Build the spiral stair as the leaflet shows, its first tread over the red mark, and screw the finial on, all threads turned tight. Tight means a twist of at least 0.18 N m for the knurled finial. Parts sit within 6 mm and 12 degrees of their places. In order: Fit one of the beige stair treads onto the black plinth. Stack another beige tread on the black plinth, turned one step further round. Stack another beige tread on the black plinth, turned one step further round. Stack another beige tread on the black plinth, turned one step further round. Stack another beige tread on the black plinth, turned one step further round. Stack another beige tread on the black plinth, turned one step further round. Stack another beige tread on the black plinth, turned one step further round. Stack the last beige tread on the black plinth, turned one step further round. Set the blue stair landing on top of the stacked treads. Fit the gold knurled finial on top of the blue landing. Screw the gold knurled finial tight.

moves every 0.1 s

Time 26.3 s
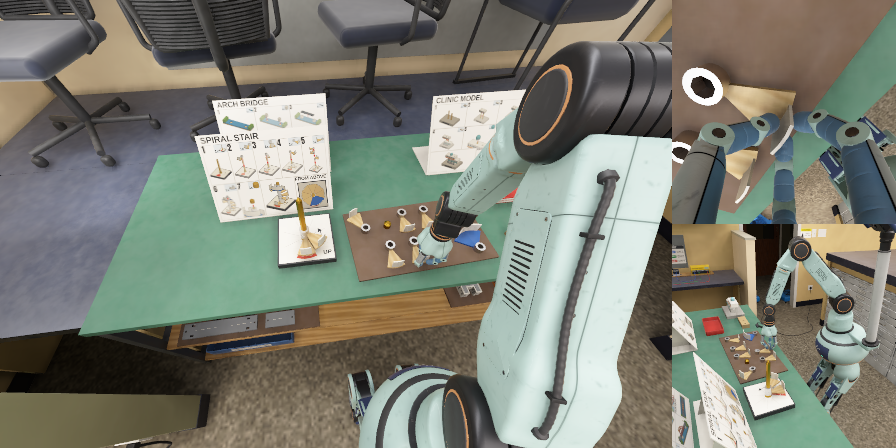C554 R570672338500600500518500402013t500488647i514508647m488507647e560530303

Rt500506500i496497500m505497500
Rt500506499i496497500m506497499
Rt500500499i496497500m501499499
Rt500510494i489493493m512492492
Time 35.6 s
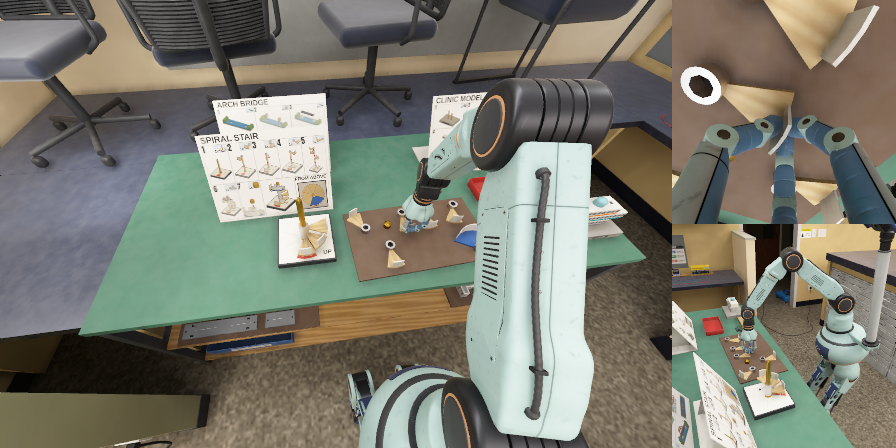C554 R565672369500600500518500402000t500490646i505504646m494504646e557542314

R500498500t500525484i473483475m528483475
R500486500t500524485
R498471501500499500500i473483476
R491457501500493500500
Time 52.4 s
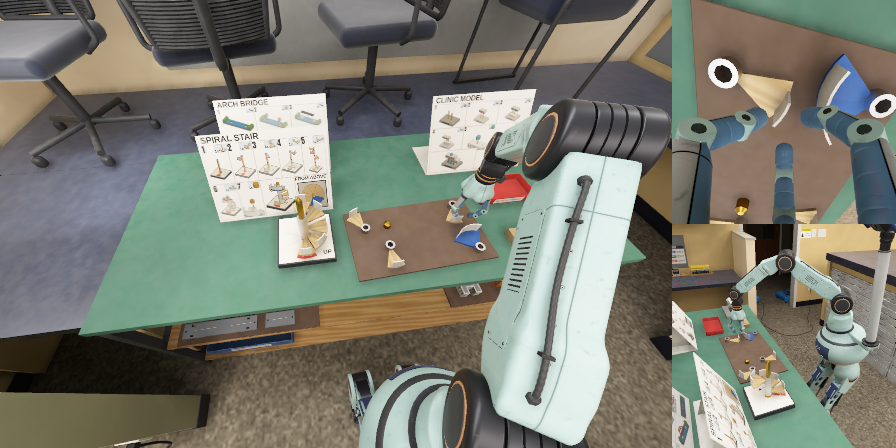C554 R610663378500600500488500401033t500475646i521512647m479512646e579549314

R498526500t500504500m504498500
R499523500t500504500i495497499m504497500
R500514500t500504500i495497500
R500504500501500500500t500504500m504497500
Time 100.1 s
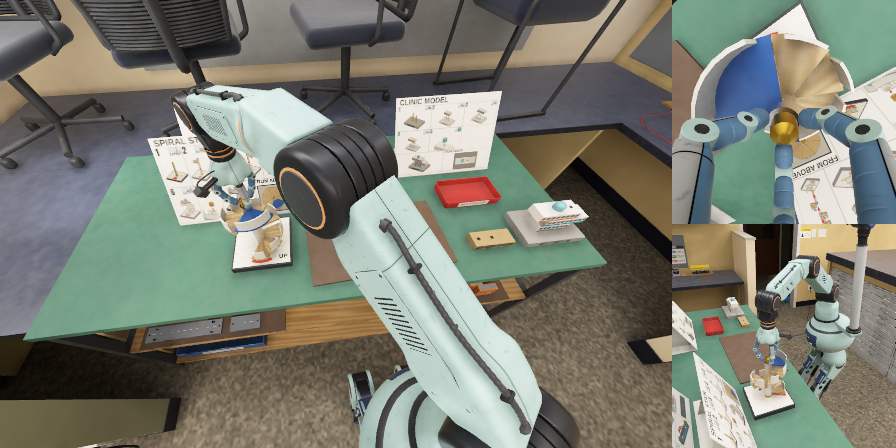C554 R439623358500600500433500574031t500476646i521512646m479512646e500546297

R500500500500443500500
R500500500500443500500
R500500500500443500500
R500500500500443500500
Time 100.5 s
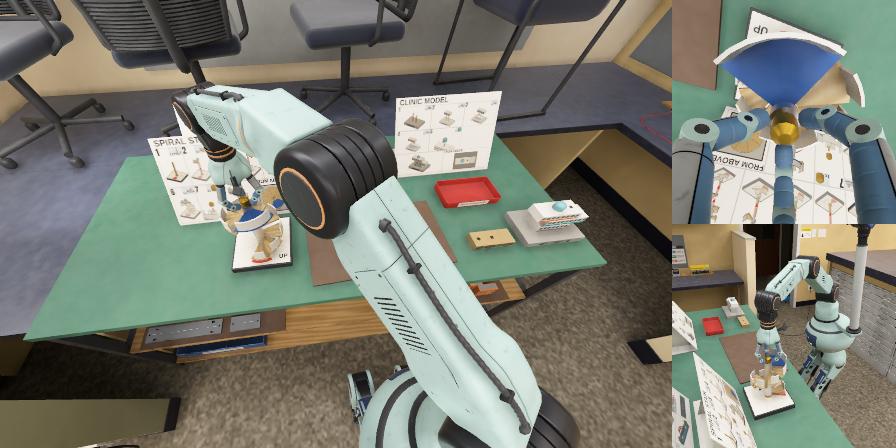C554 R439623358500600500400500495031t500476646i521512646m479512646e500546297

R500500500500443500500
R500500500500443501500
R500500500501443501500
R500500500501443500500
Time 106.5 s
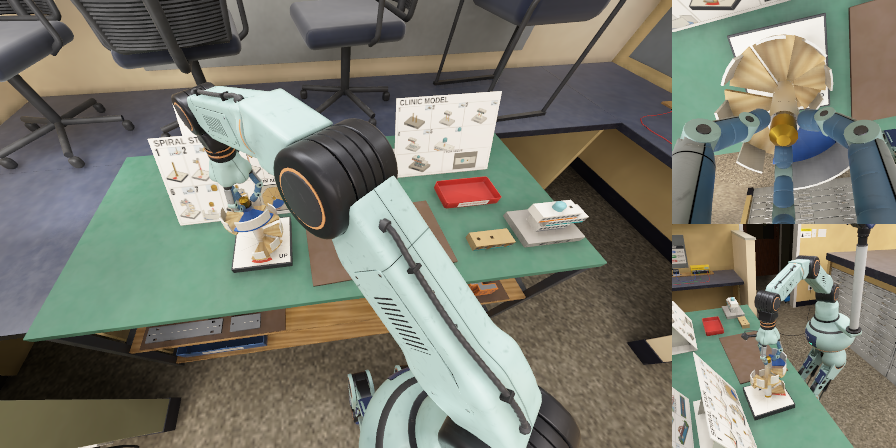C554 R439623358500600500583500444030t500477646i519512646m479511647e500546297

R500500500500476500500i502500501m500501500
R500500500500454500500
R500500500500445500500
R500500500500443500500
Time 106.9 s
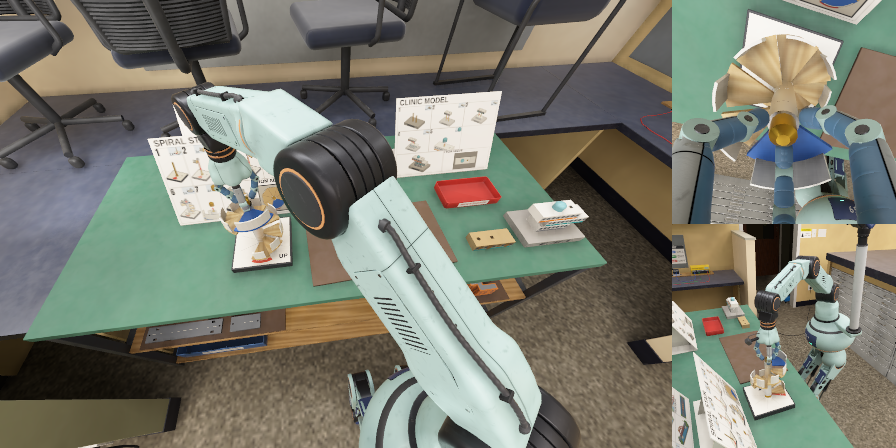C554 R439623358500600500600500499032t500476646i521512647m479512647e500547297

R500500500500442500500
R500500500500443501500
R500500500500443501500
R500499500501442500500
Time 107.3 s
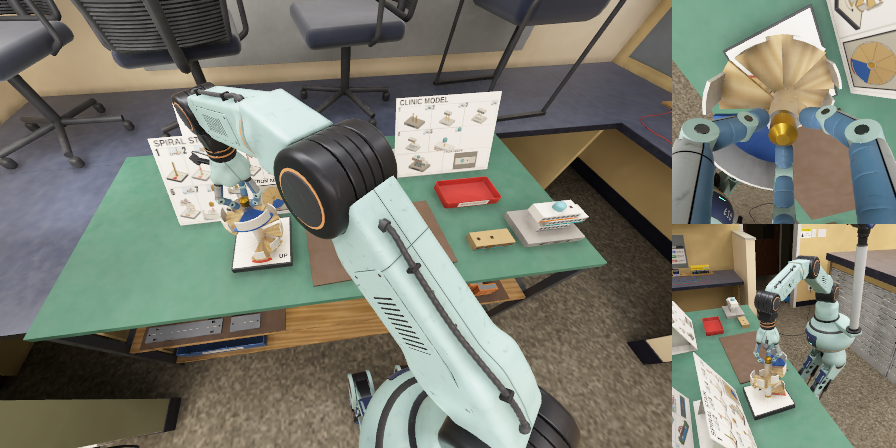C554 R439623358500600500565500576032t500476646i521512647m479512647e500546297

R500500500501442500500
R500500500500442500500
R500500500500443500500
R500500500500443500500
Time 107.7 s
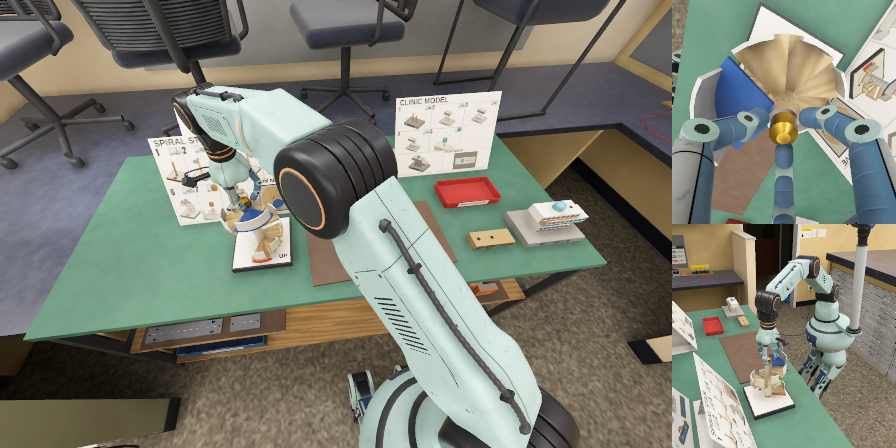C554 R439623358500600500482500598032t500476646i521512647m479512647e500546297

R500500500500443500500
R500500500500442500500
R500500500500443500500
R500500500500442500500
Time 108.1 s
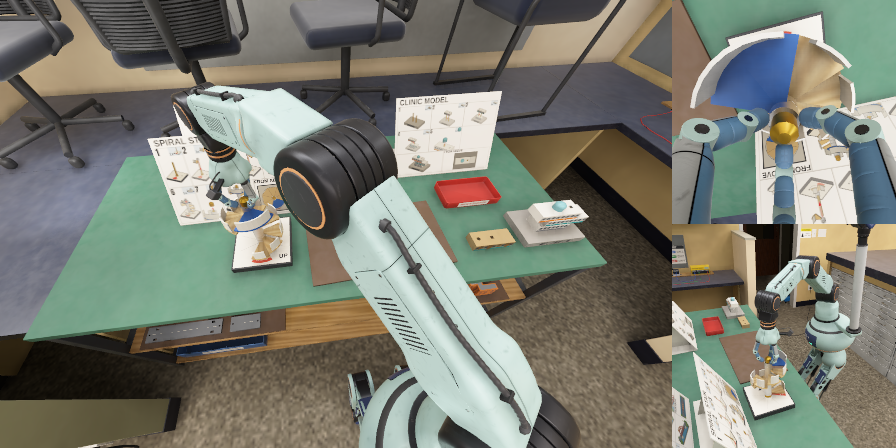C554 R439623358500600500413500549032t500476646i521512647m479512647e500546297

R500500500500442500500
R500500500500442500500
R500500500500443500500
R500500500501443501500
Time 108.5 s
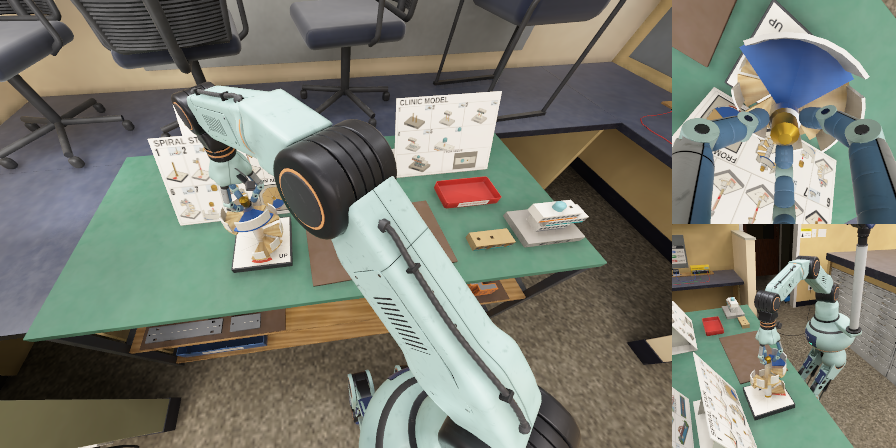C554 R439623358500600500407500464032t500476646i521512647m479512647e500547297

R500500500501442501500
R500500500500443500500
R500501500500442500500
R500500500501443500500
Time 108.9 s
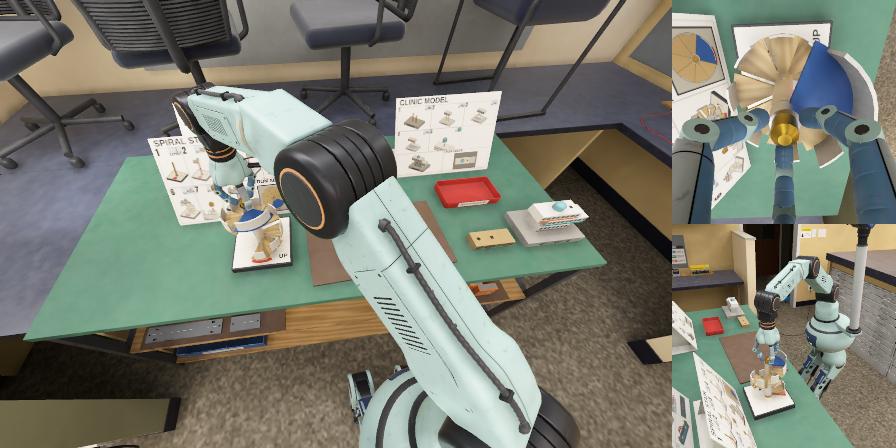C554 R439623358500600500469500405032t500476646i521512647m479512647e500547297

R500499500501443500500
R500500500500446500500
R500501500500467500500
R500500500500489500500
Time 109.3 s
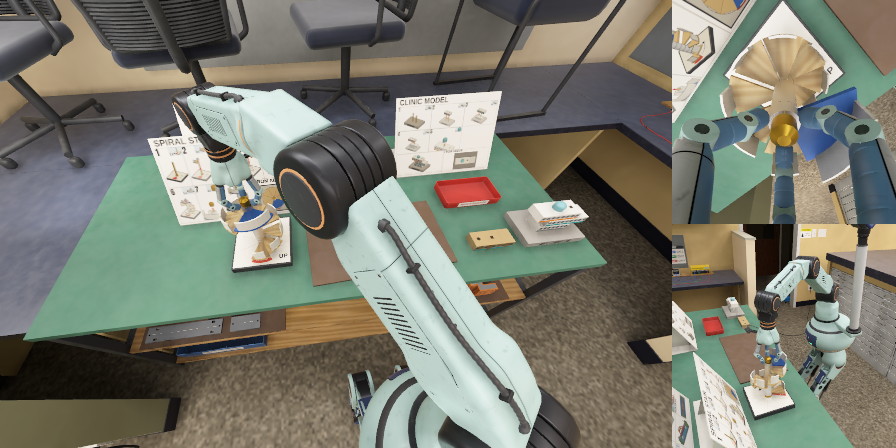C554 R439623358500600500539500408032t500476646i521512647m479512647e500547297

hold
hold
Rt500505500i495497500m505497500
hold
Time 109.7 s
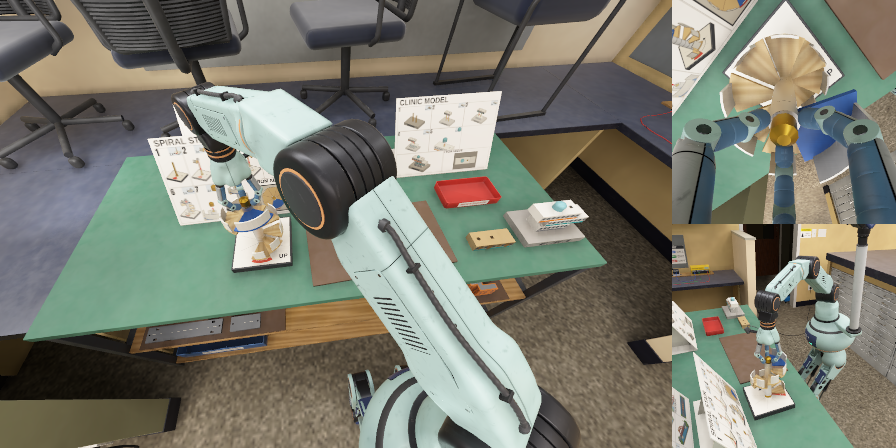C554 R439623358500600500540500408027t500479646i519511647m482511647e500547297

Rt500505500i495497500m505497500
Rt500505500i495497499m501499499
Rt500501500i498499499m503498499
Rt500505497i492496496m508495496
Rt500508496i488493494m513492494
Rt500508496i489494494
R500500500500504500500
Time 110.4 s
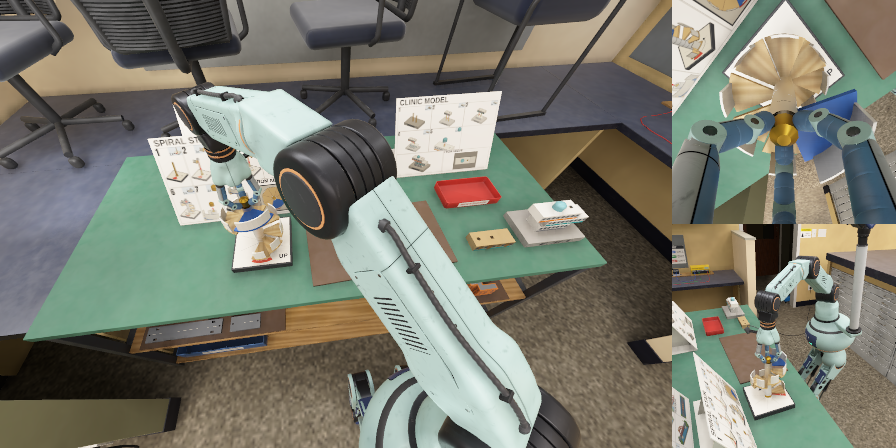C554 R439623358500600500540500408021t500482646i516509647m484510647e500547297

R500500500500524500500
R500500500500546500500
R500499500500556500500t500508496i488494494
R500499500500558500500t500509496i487493493m513492493
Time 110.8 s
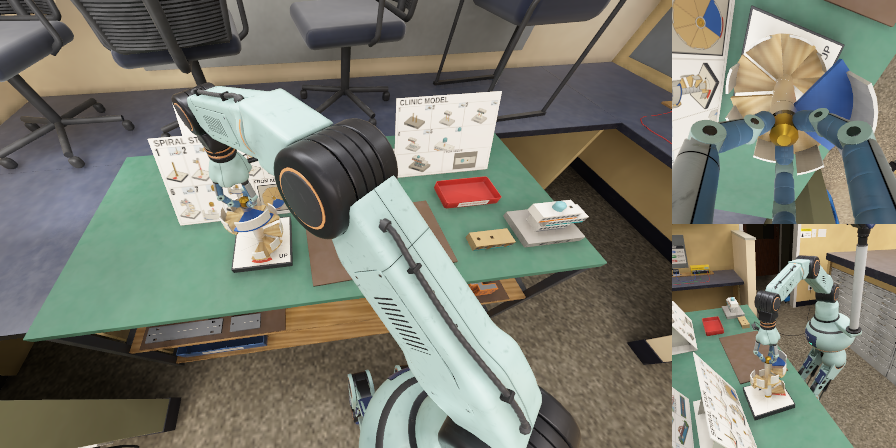C554 R439623358500600500484500401021t500482646i516509646m484510647e500546297

R500500500500559500500t500511495i485492492m515491492
R500500500499557500500
R500499501499558500500m515490492
R500499501500558499500
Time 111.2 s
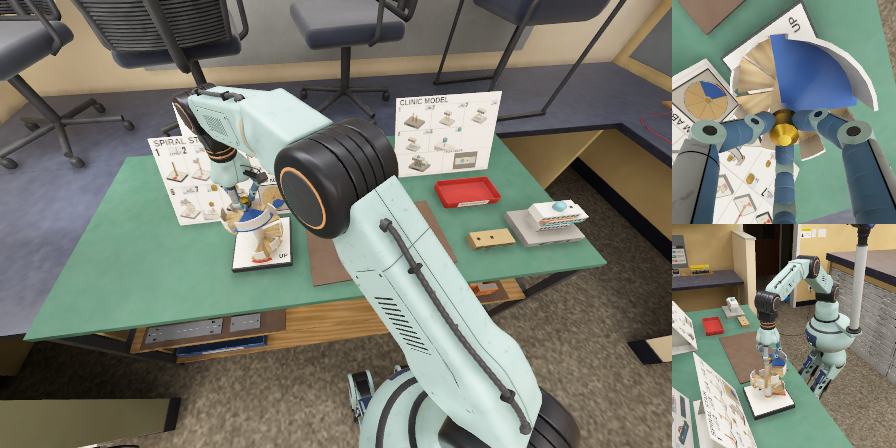C554 R439623358500600500414500450020t500482646i516508646m485510647e500546297

R500500500500558499500
R500500500500557500500
R500499501500558500500
R500499501499557500500
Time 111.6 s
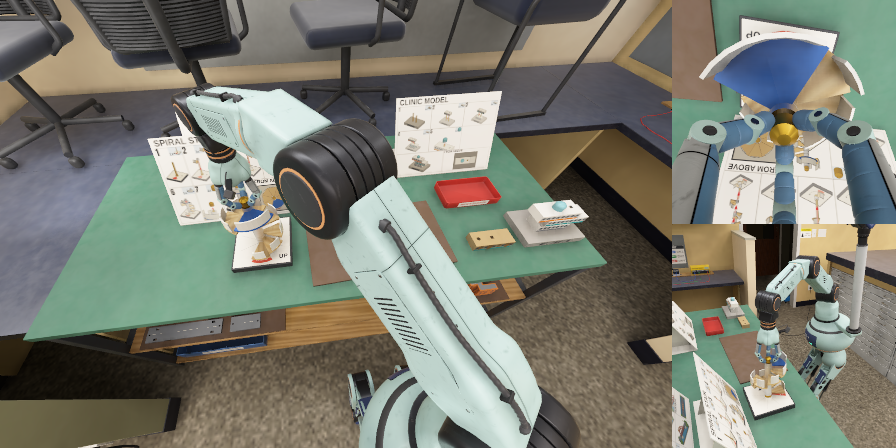C554 R439623358500600500406500535020t500482646i516508646m485509646e500546297

R500500500500557500500
R501500500500557500500
R501499500500557500500i484494492m513491492
R500499500500558500500
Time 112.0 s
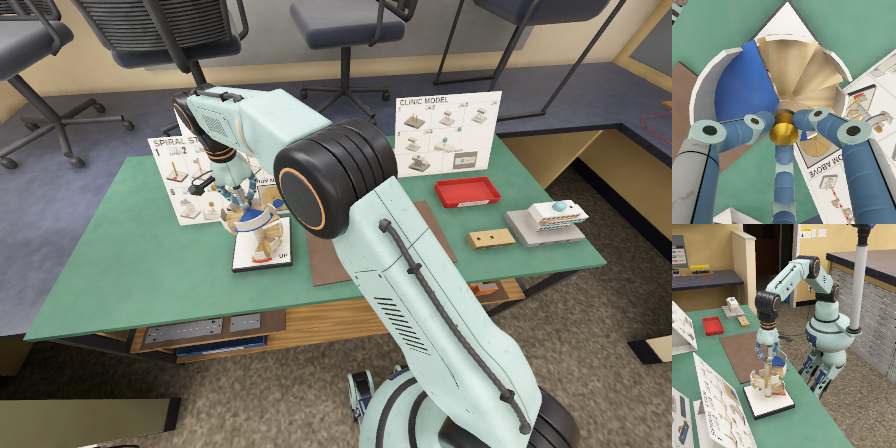C554 R439623358500600500467500594020t500482646i516508646m485509646e500546297

R500500500500558500500
R501500501500557500500
R501499501499558500500
R500499500499557500500
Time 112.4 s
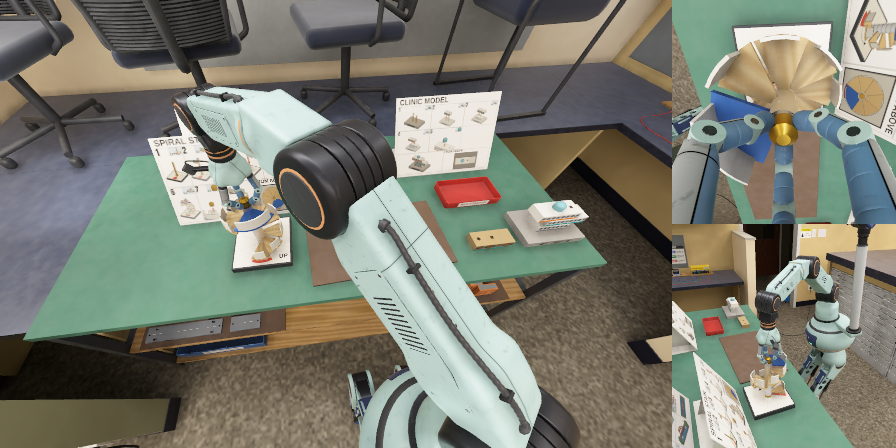C554 R439623358500600500552500586020t500482646i516508646m484509646e500547297

R500499500500558500500
R501499500500557500500
R501499500500557500500
R500499500500558500500
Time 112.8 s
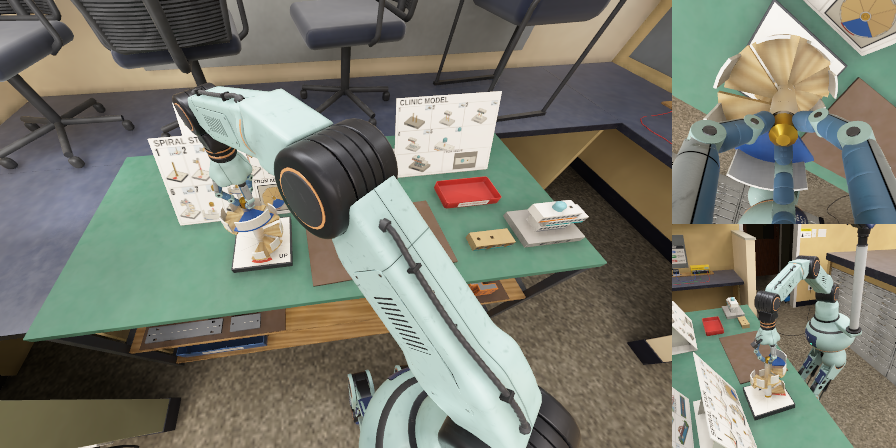C554 R439623358500600500599500514020t500482646i515509646m484509646e500546297

R500499500500557500500
R500499500500554499500
R500499500500533499500
R500499500500511500500
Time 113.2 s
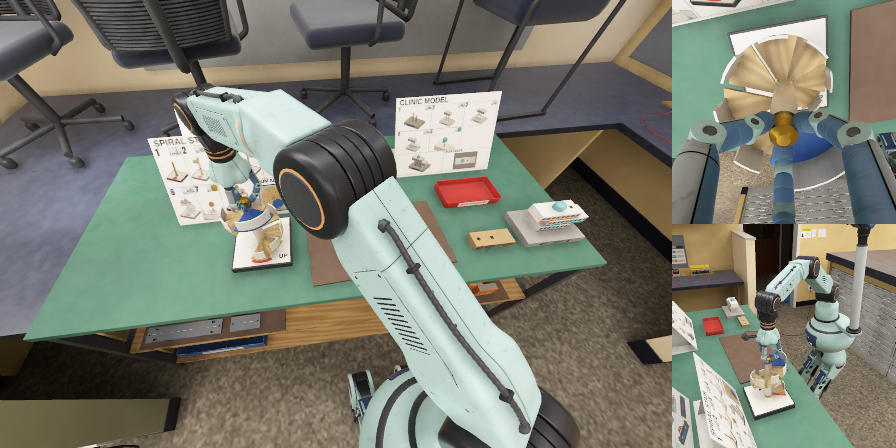C554 R439623358500600500584500446020t500482646i515509646m484509646e500547297

Rt500510496i488493494m513492494
Rt500508497i490494495m511494495
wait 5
Rt500504498i495497497m506497497
Rt500499500i499500500m501500500
R500499500t500498500i502501500m498501500
Rt500496500i503502500m496502500
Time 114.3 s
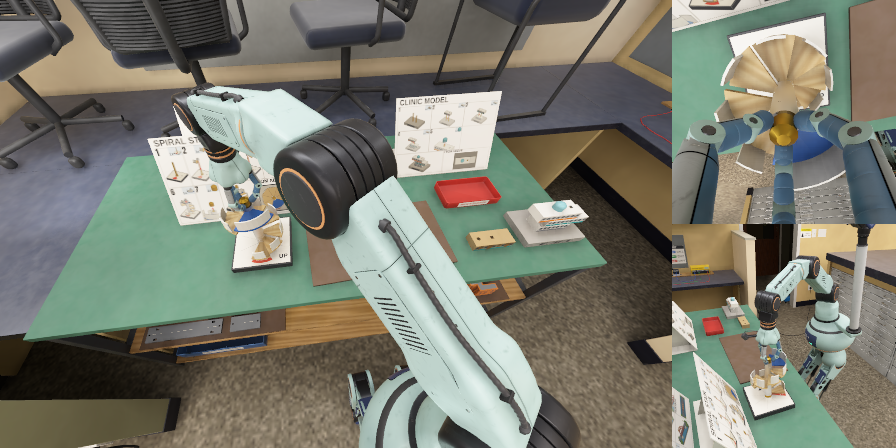C554 R439623358500600500583500444024t500480647i517510647m482510647e500546297

Rt500496500i504502500
hold
Rm499501500
hold
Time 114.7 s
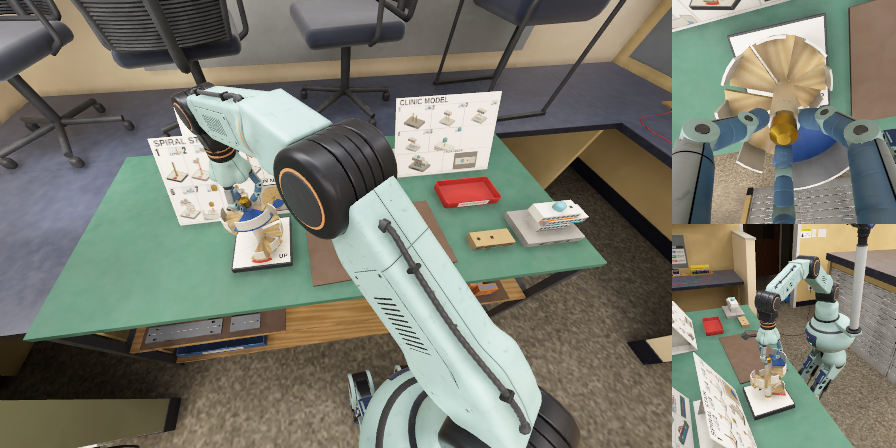C554 R439623358500600500583500444031t500476647i520512647m479512647e500546297

R500500500500487500500
R500500500500464500500
R500500500500448500500
R500500500500443500500
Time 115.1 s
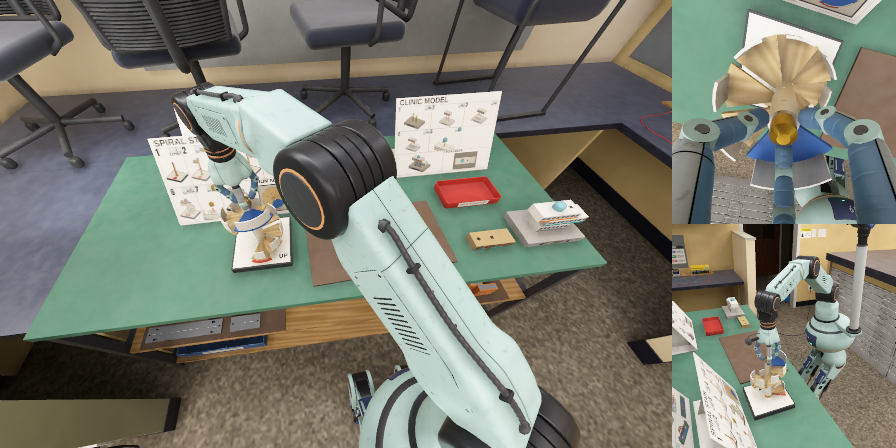C554 R439623358500600500600500499032t500476647i520512647m479512647e500547297

R500500500500443501500
R500500500500443501500
R500500500500442500500
R500500500501442500500
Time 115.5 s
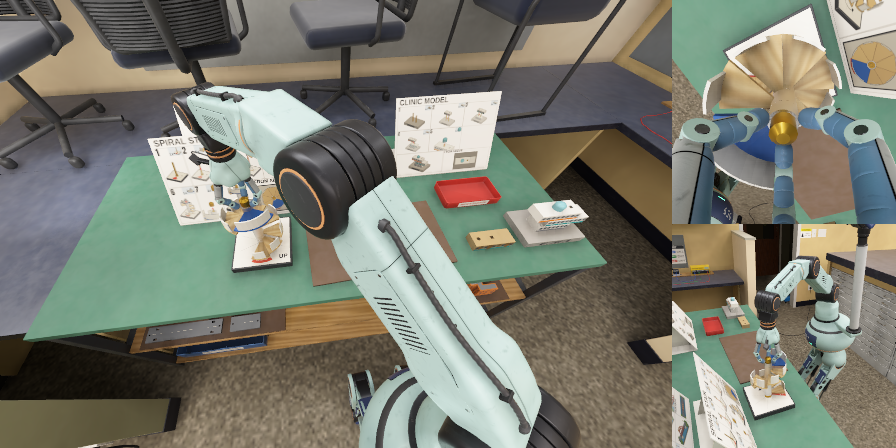C554 R439623358500600500565500576032t500476647i520512647m479512647e500547297

R500500500501442500500
R500500500500442500500
R500500500500443500500
R500500500500443500500
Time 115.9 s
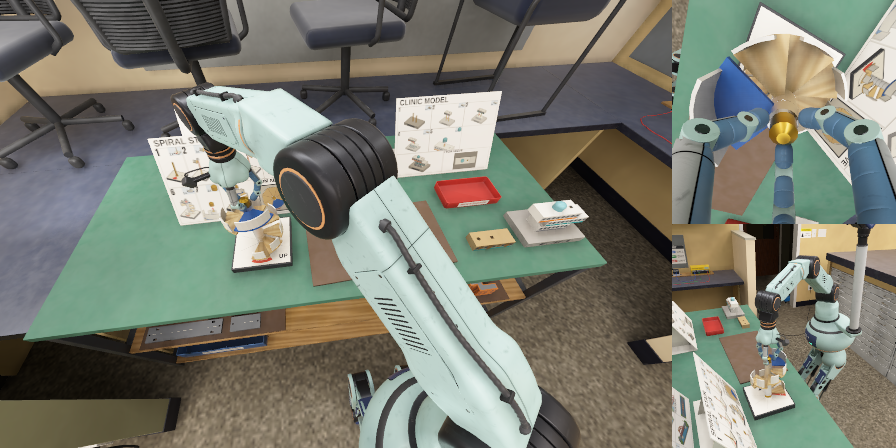C554 R439623358500600500482500598032t500476647i520512647m479512647e500546297

R500500500500443500500
R500500500500443500500
R500500500500442500500
R500500500500443500500
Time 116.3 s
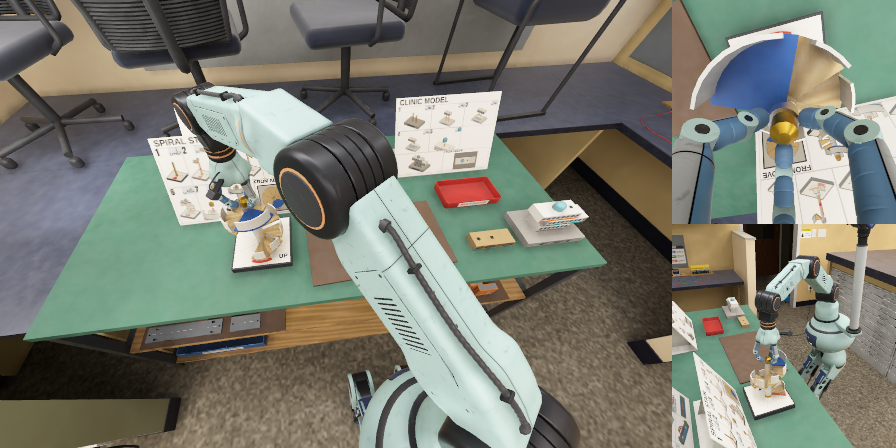C554 R439623358500600500413500549032t500476647i520512647m479512647e500546297

R500500500500442500500
R500500500500442500500
R500500500500442500500
R500500500500442501500
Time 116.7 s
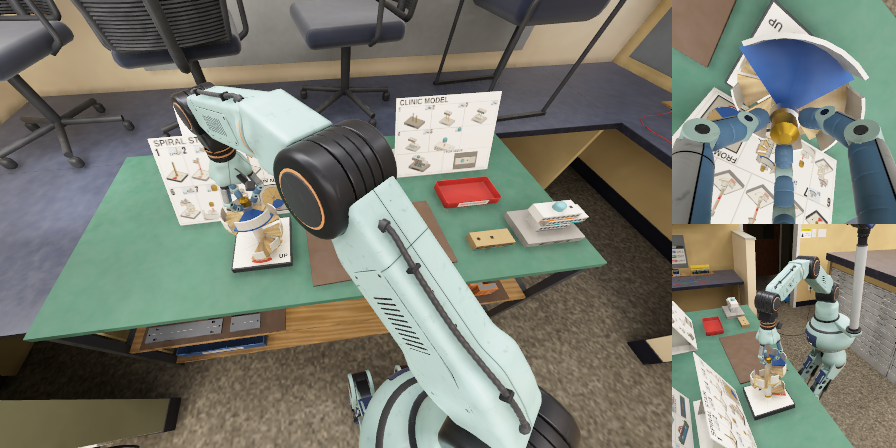C554 R439623358500600500407500464032t500476647i520512647m479512647e500547297

R500500500500442501500
R500500500501442500500
R500500500501442500500
R500500500501442500500
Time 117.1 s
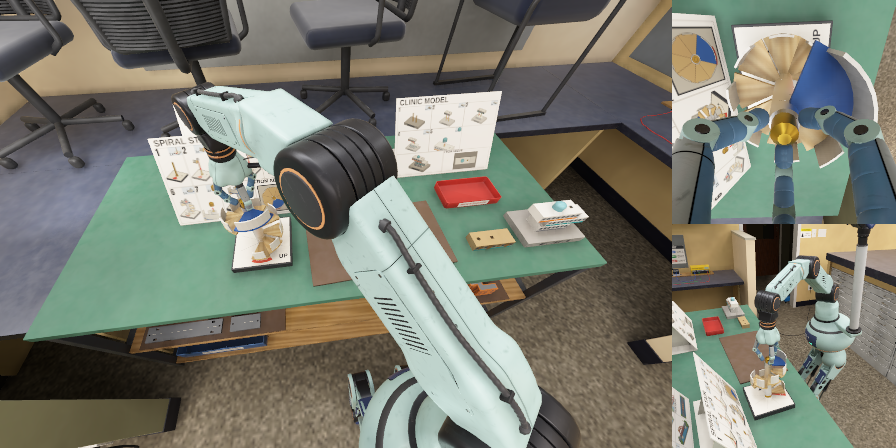C554 R439623358500600500468500405032t500476647i520512647m479512647e500546297

R500500500500443500500
R500500500500443500500
R500500500500455500500
R500500500500479500500
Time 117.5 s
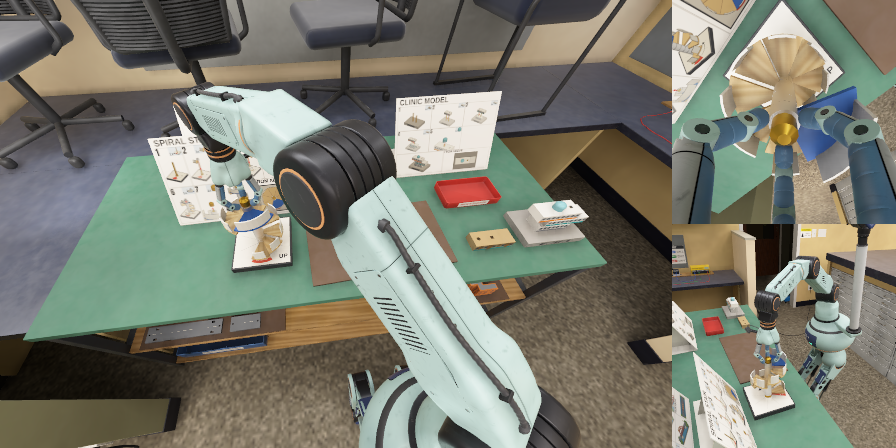C554 R439623358500600500539500408032t500476647i520512647m479512647e500547297

hold
hold
Rt500505500i495497500m505497500
hold
Rt500505500i495497500m505497500
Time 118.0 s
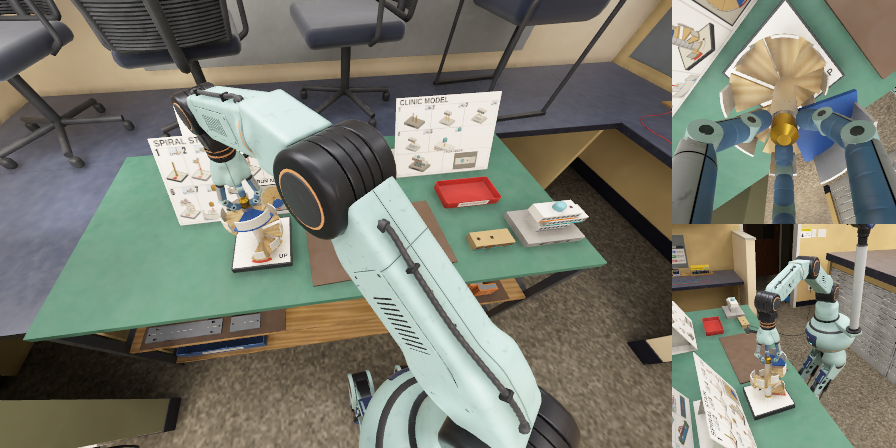C554 R439623358500600500540500408025t500480647i517510647m482510647e500547297

Rt500505500i494497499m501499499
Rt500503499i495498498m505497498
Rt500507497i490494495m511494495
Rt500510495i486492492m515491492
hold
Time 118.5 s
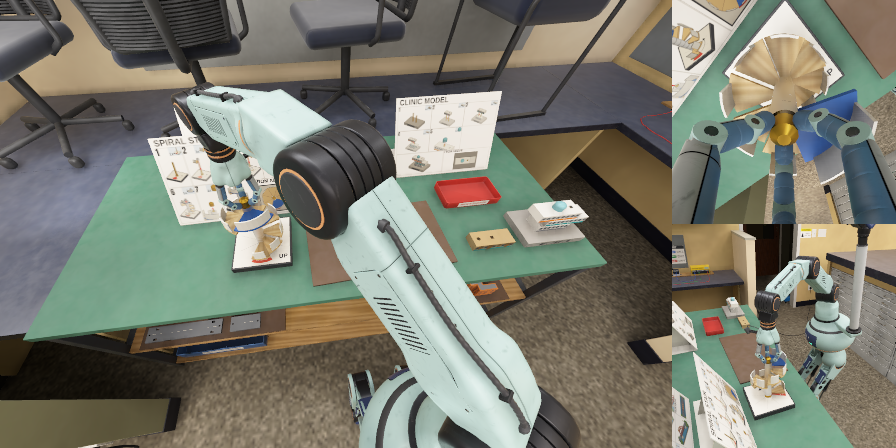C554 R439623358500600500540500408020t500482647i516509647m484509647e500547297

R500499500500504500500
R500499500500524500500t500510495
R500499500500546500500i486492492
R500499500500556500500i485492492m515491492
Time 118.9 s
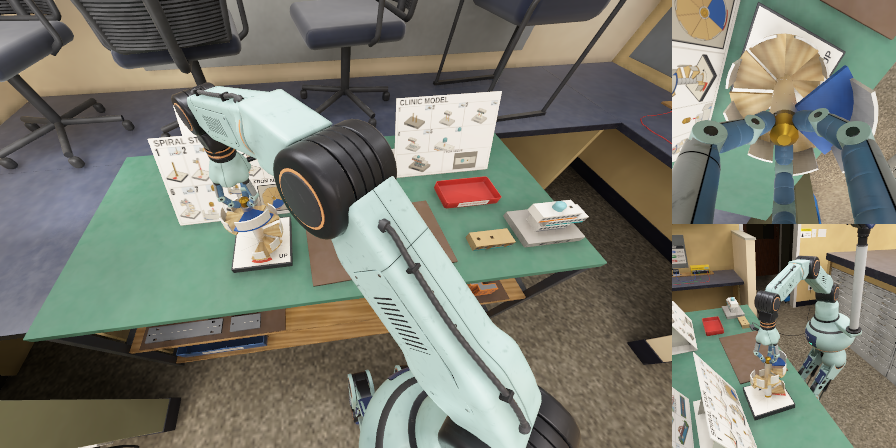C554 R439623358500600500494500400020t500482646i516509647m484509647e500547297

R500499500500558500500t500511495i484492491
R500499500500557500500
R500499500500557500500
R500499500500557500500
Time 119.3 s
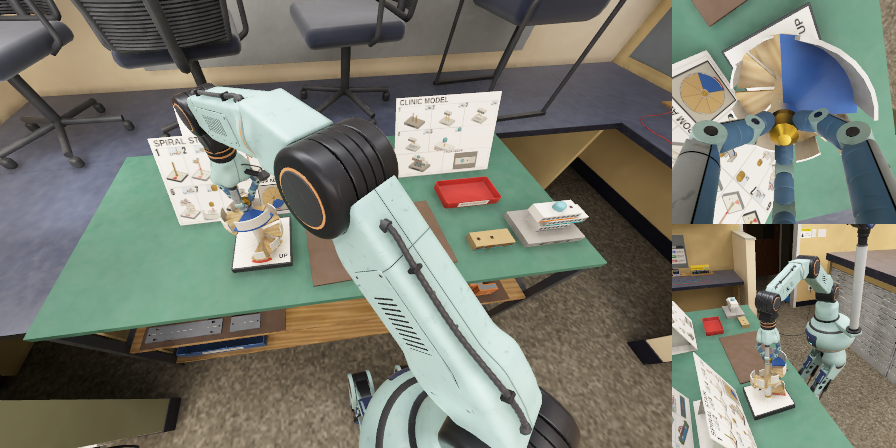C554 R439623358500600500419500442020t500482646i516509647m484509647e500546297

R500499500499557500500
R500499501499557500500
R500499501500558500500
R500499500500557500500
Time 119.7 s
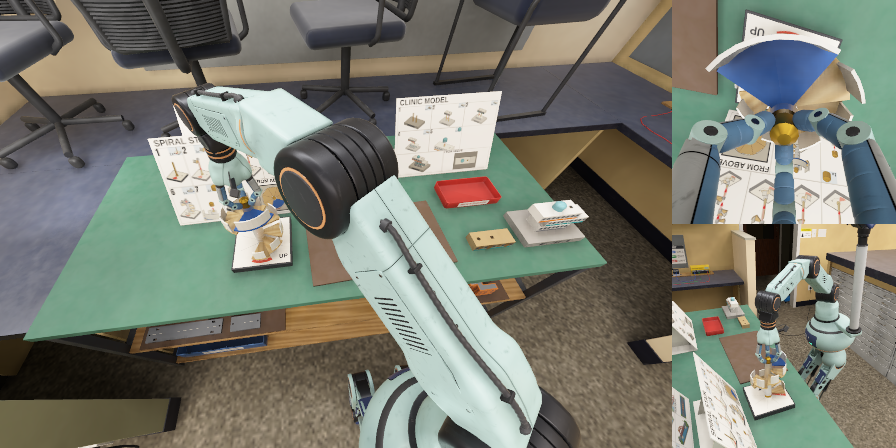C554 R439623358500600500403500525020t500482646i516508647m484509647e500546297

R500499500499558500500
R500499501499557500500
R500499501500558500500
R500499500500557500500
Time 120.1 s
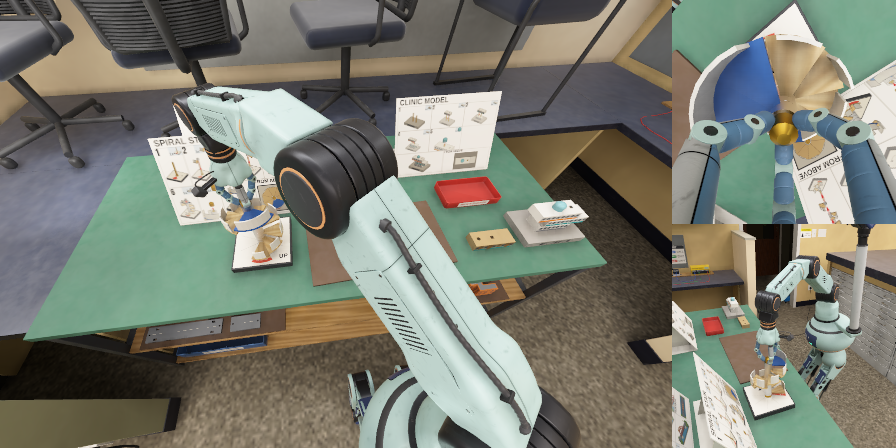C554 R439623358500600500457500590020t500482646i516508647m484509647e500546297

R500499500500557500500
R500499501499558500500
R500499500499558500500
R500499500500558500500
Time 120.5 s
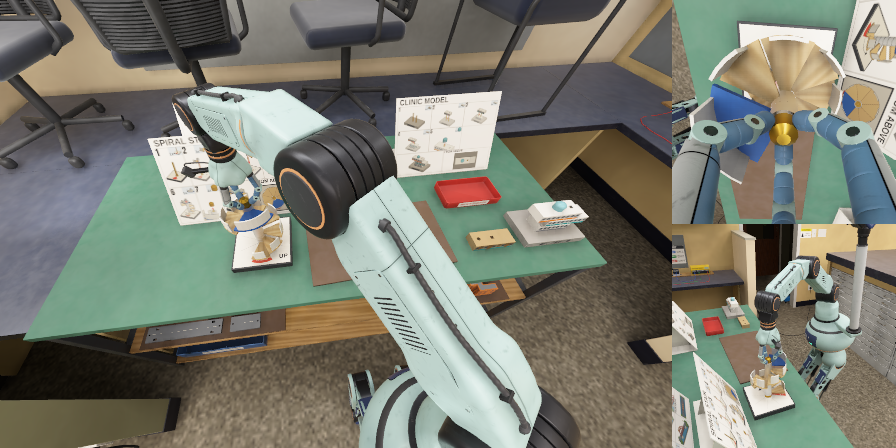C554 R439623358500600500542500591020t500482646i516508647m484509647e500546297

R500499500500557499500
R500499500500557500500
R500499500500557500500
R501499500500558500500
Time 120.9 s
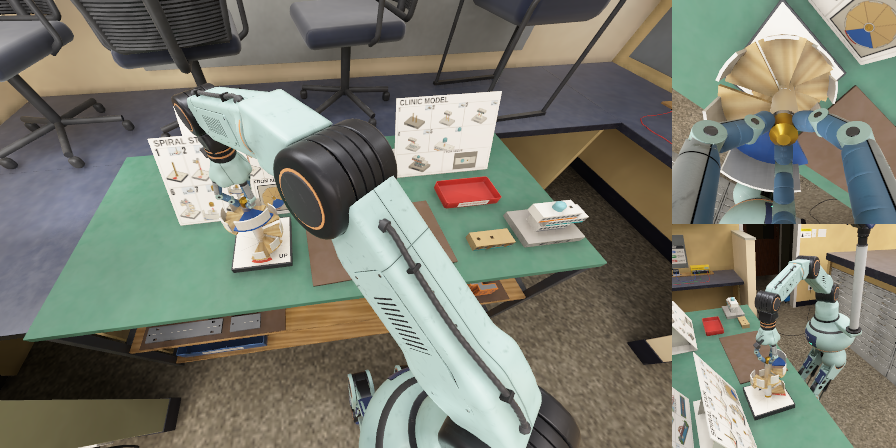C554 R439623358500600500597500526020t500482646i515508647m484509647e500546297

R500499500500557500500
R500499500500558500500
R500499500499554500500
R500499500500533500500
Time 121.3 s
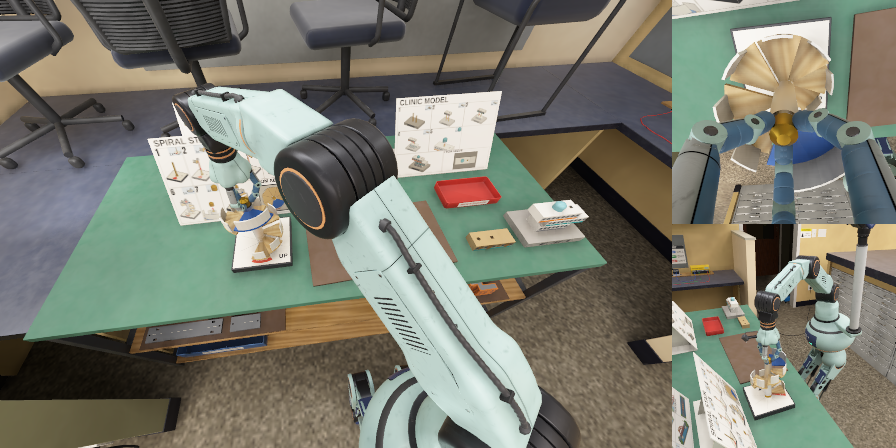C554 R439623358500600500585500448020t500482646i515509647m484509647e500546297

R500499500500511500500
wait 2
Rt500509496i488494494m511493494
Rt500503498i496498498m504498498
Rt500499500i501500500m499501500
Rt500497500i503501500m498501500
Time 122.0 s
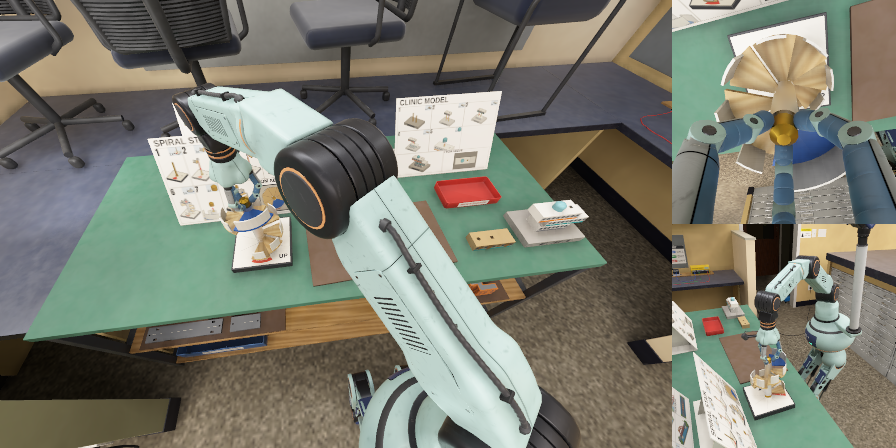C554 R439623358500600500583500444023t500481647i517509647m482510647e500546297

Rt500495500i504502500m496502500
Rt500495500i505503500m496502500
Rt500497500i503502500m497502500
Rm499501500
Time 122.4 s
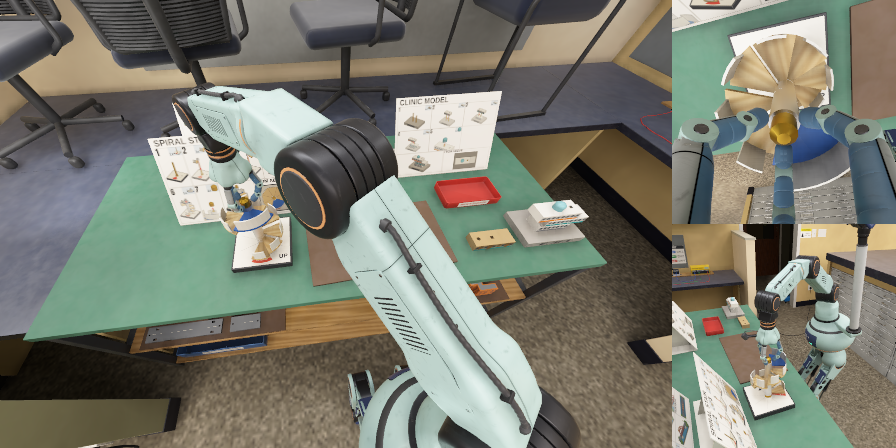C554 R439623358500600500583500444033t500476647i521512647m479512647e500546297

R500500500500496500500
R500500500500476500500
R500500500500454500500
R500501500501444500500
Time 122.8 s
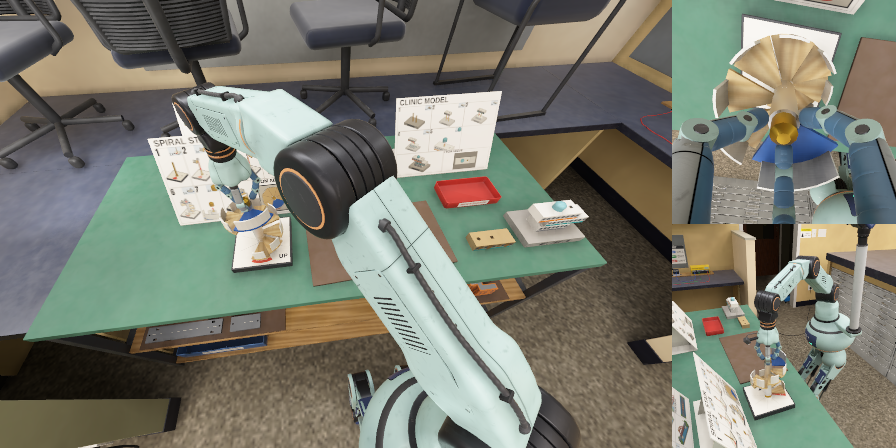C554 R439623358500600500599500488033t500476646i521512647m479512647e500547297

R500500500501442500500
R500500500500442500500
R500500500500443500500
R500500500500443500500
